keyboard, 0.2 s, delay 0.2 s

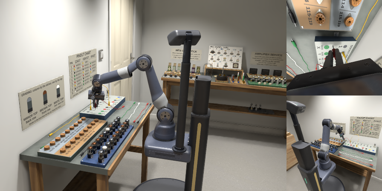R -322 645 1825, -15 91 38, -98 -9 -16, 10. Base. Camera 767, 1 29 96, 100 -3 0

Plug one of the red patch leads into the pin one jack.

> a23 f9 w15 i7 q2 x10
